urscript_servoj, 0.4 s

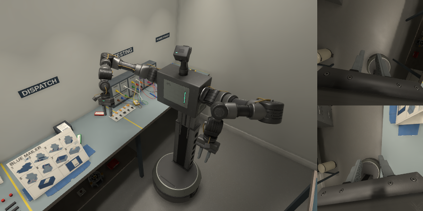R joints 121 58 -110 118 -66 12 141, 511 -316 390, 26 27 -93, 24 -95 -21, 44. L joints 141 61 -124 132 -78 10 160, 435 395 412, 28 1 -96, 4 -100 0, 30. Torso joints 916. Base. Camera 1042 589 1231, -61 -50 -61, -63 77 0
servoj([2.1064, 1.0073, -1.9181, 2.0515, -1.1553, 0.2043, 2.4550]) # right
rq_move(154) # right
servoj([2.4630, 1.0685, -2.1592, 2.3098, -1.3618, 0.1700, 2.7850]) # left
rq_move(186) # left
set_torso([0.916])
set_base([0.000, 0.000, 0.0000])

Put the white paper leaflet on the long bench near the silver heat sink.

servoj([2.0973, 0.9979, -1.9214, 2.0287, -1.1510, 0.2072, 2.4419]) # right
servoj([2.4457, 1.0541, -2.1613, 2.2827, -1.3527, 0.1668, 2.7721]) # left
set_base([0.014, 0.000, 0.0087])
